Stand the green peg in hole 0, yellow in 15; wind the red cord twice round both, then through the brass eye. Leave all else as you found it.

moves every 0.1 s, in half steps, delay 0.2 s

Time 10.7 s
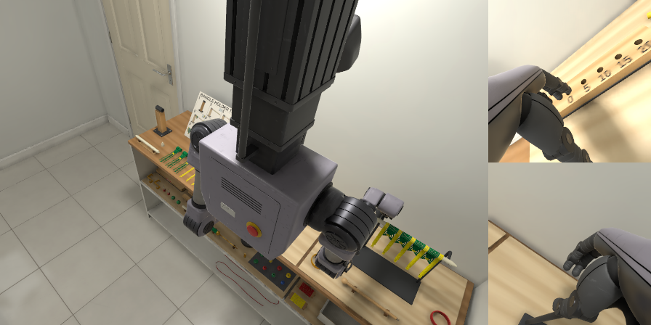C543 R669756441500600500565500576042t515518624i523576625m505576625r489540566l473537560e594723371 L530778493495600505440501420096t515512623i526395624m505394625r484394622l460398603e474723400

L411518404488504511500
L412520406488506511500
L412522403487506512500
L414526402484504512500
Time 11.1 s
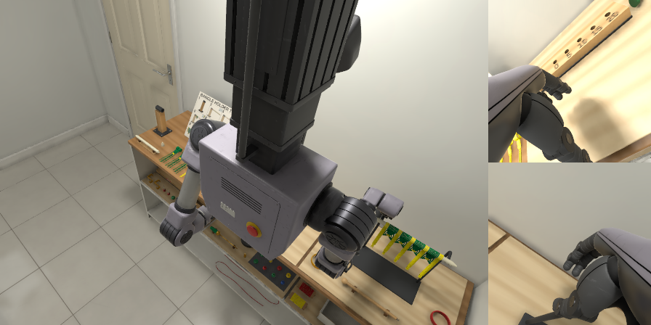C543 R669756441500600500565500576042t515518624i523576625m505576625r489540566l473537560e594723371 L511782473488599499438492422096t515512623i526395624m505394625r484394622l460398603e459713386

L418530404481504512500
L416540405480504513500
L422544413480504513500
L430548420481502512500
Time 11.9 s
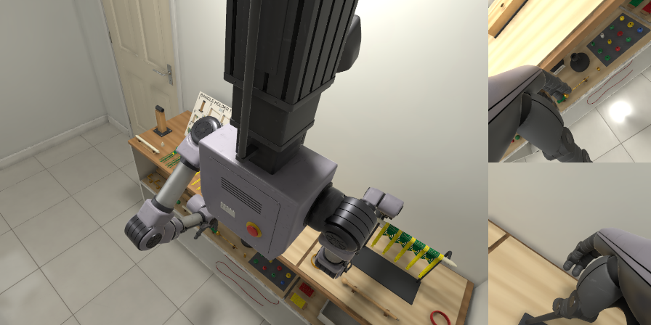C543 R669756441500600500565500576042t515518624i523576625m505576625r489540566l473537560e594723371 L480797437472593477437464431096t515512623i526395624m505394625r484394622l460398603e443697375

hold
hold
hold
hold
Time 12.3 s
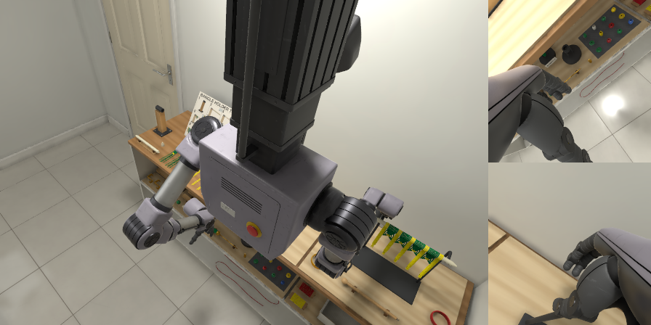C543 R669756441500600500565500576042t515518624i523576625m505576625r489540566l473537560e594723371 L477799434471592474438461432096t515512623i526395624m505394625r484394622l460398603e443697375

B500505500
B500513500
L497500502 B501522500
B501531500
B502539500
B502546501
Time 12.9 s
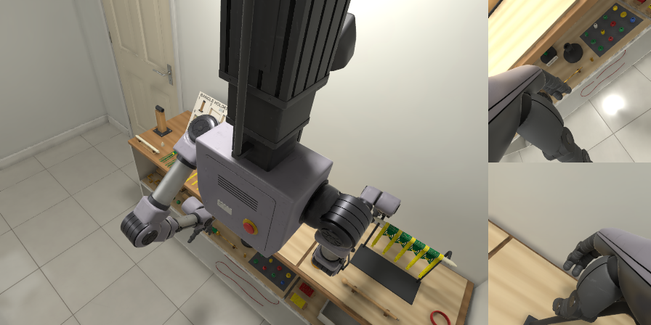C543 R664756445500600500565500576042t515518624i523576625m505576625r489540566l473537560e588723376 L473799438471592474438461432096t515512623i526395624m505394625r484394622l460398603e437697380

B502552501
B502558501
B502564500
B503568500
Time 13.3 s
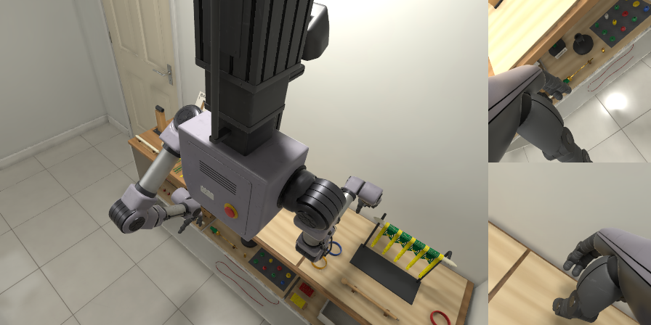C543 R650756459500600500564500576042t515518624i523576625m505576625r489540566l473537560e572723391 L458799451471592474438461432096t515512623i526395624m505394625r484394622l460398603e422697395

B503571500
B503572501
B502574501
B502575501
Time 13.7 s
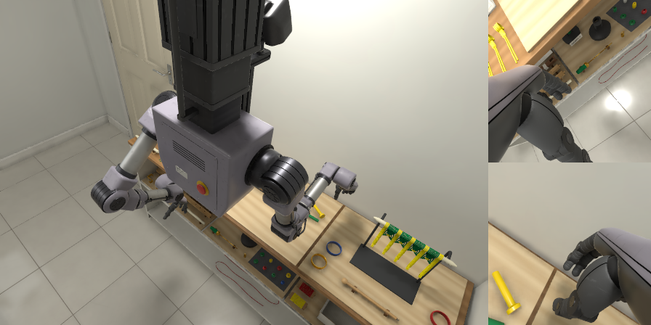C543 R628756478500600500564500576042t515518624i523576625m505576625r489540566l473537560e551723410 L437799471471592474438461432096t515512623i526395624m505394625r484394622l460398603e400697414

B503573501
B503572501
B503569500
B502564500
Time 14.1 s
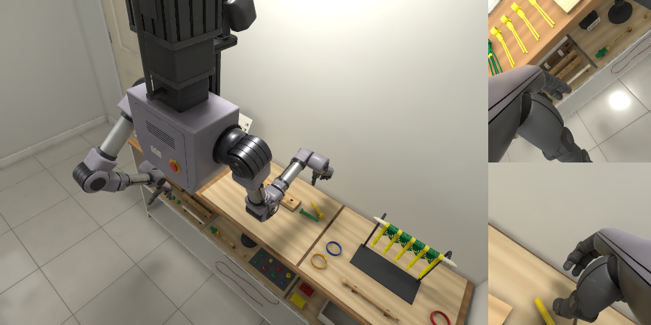C543 R606756498500600500564500577042t515518624i523576625m505576625r489540566l473537560e528723431 L415799491471592474438461432096t515512623i526395624m505394625r484394622l460398603e378697434

B502558500
B502552501
B502545501
B502538500
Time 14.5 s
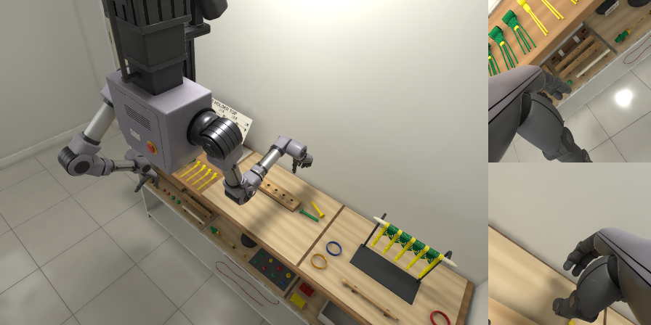C543 R586756516500600500564500577042t515518624i523576625m505576625r489540566l473537560e510723447 L395799508471592474438461432096t515512623i526395624m505394625r484394622l460398603e360697450

B501529500
B501521500
B500512500
hold
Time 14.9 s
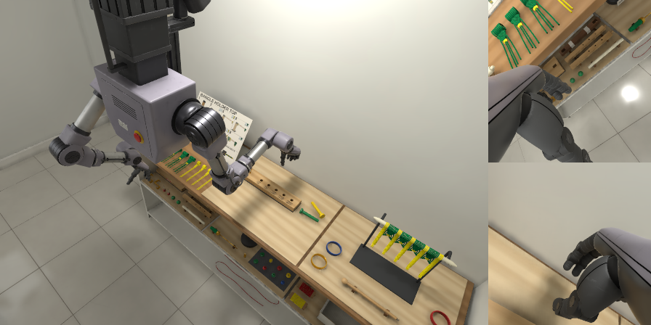C543 R575756526500600500564500577042t515518624i523576625m505576625r489540566l473537560e500723456 L384799518471592474438461432096t515512623i526395624m505394625r484394622l460398603e350697459

hold
hold
hold
hold
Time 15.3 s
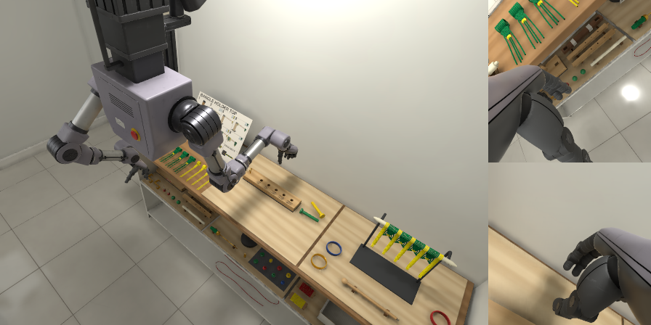C543 R574756527500600500564500577042t515518624i523576625m505576625r489540566l473537560e500723456 L383799519471592474438461432096t515512623i526395624m505394625r484394622l460398603e349697460

hold
E499500
E486498
E458495
E425491
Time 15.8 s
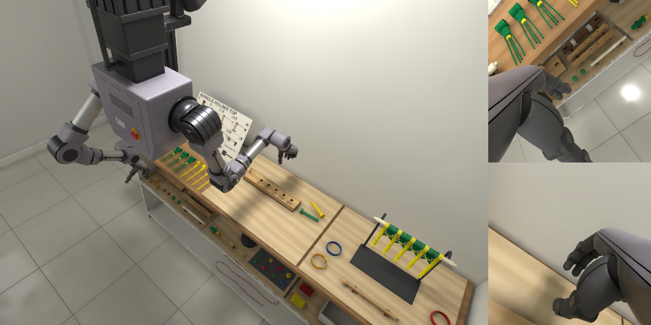C543 R574756527500600500564500577042t515518624i523576625m505576625r489540566l473537560e500723457 L383799519471592474438461432096t515512623i526395624m505394625r484394622l460398603e349697460

E398487
E391486
E405488
E436492
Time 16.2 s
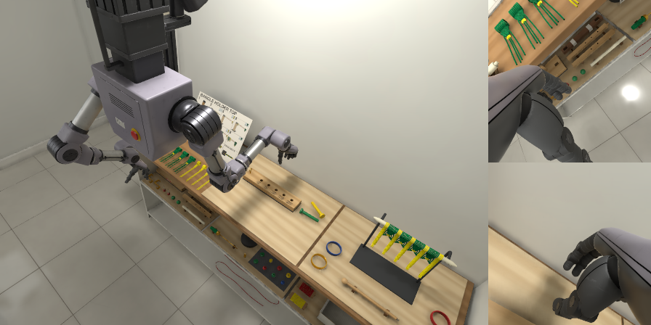C543 R574756527500600500564500577042t515518624i523576625m505576625r489540566l473537560e500723457 L383799519471592474438461432096t515512623i526395624m505394625r484394622l460398603e349697460

hold
hold
hold
hold
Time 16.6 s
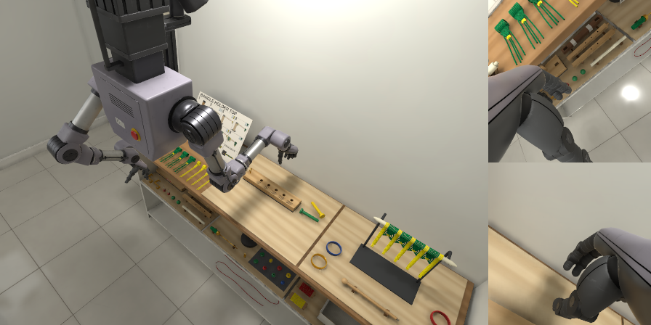C543 R574756527500600500564500577042t515518624i523576625m505576625r489540566l473537560e500723457 L383799519471592474438461432096t515512623i526395624m505394625r484394622l460398603e349697460

hold
hold
R507502486
R515504469499502496500
R530506441496504492500
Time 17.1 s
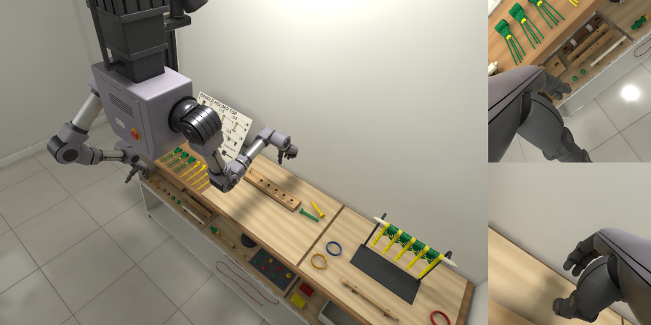C543 R574756526500600500564500577042t515518624i523576625m505576625r489540566l473537560e500723456 L383799519471592474438461432096t515512623i526395624m505394625r484394622l460398603e349697460

R538508418497504490500
R549504394496502488500
R553498377495500483500
R549486371494496483500
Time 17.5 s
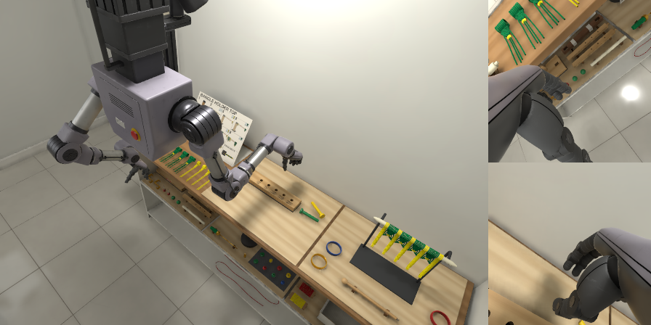C543 R582757511507600498566497575042t515518624i523576625m505576625r489540566l473537560e504724441 L383799519471592474438461432096t515512623i526395624m505394625r484394622l460398603e349697460

R543474371494492483500
R524458381491482484500
R506446391490472486500
R484444415488466491500
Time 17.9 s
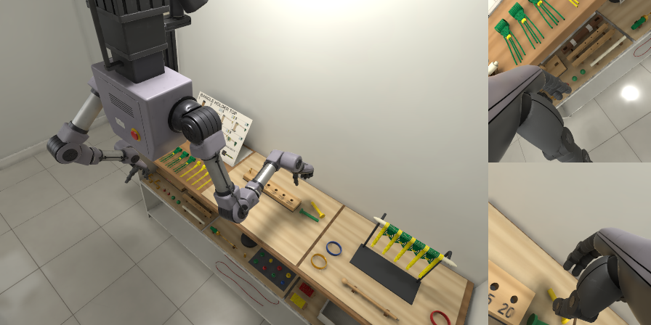C543 R591752484520598494560493580042t515518624i523576625m505576625r489540566l473537560e514717408 L383799519471592474438461432096t515512623i526395624m505394625r484394622l460398603e349697460

R469448438488464498500
R464460464491468501500
R469476485494476504500
R482490498496488505500
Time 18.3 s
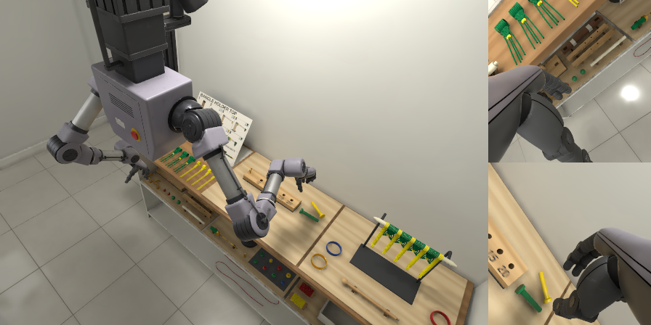C543 R587742471526596491541497591042t515518624i523576625m505576625r489540566l473537560e524696384 L383799519471592474438461432096t515512623i526395624m505394625r484394622l460398603e349697460

hold
R498500499
hold
hold
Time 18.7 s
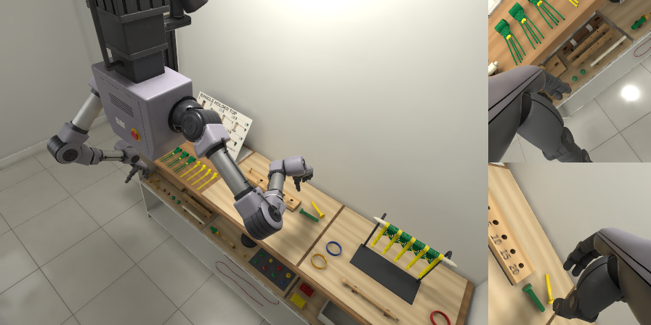C543 R584740470524597491534500594042t515518624i523576625m505576625r489540566l473537560e532681378 L383799519471592474438461432096t515512623i526395624m505394625r484394622l460398603e349697460

R502502501
R502508501e500508500 L500508500e500508500
R500522500e501520498 L500524500e500524500
R500538500e498540499 L500540500e500538500
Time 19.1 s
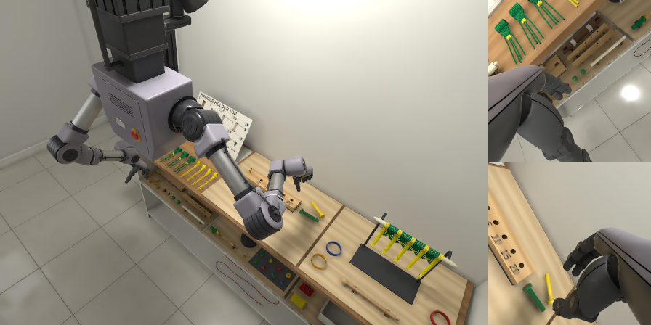C543 R584740470524597491534500594042t515518624i523576625m505576625r489540566l473537560e532682378 L383799519471592474438461432096t515512623i526395624m505394625r484394622l460398603e349697460

R500552500e489562502 L500550500e502548501
R500556500e485568505 L500554500e504550501
R500548500e493554502 L500546500e502544501
R500544500e497546501 L500544500e500542500
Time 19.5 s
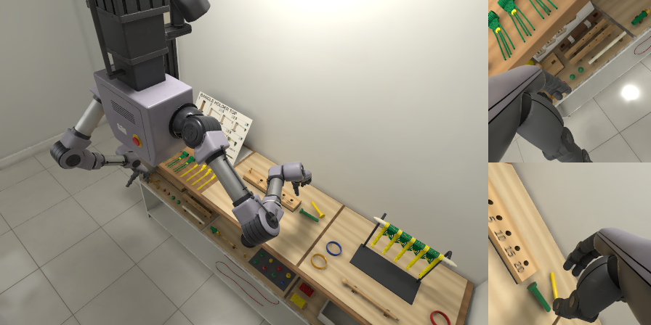C543 R584750470524597491534500594042t515518624i523576625m505576625r489540566l473537560e530693378 L383809519471592474438461432096t515512623i526395624m505394625r484394622l460398603e350706460

R500542500e500542500 L500542500e500542500
R500542500e500542500 L500542500e500544500
R500542500e503540499 L500542500e500544500
R500536500e510528495 L500536500e496540499
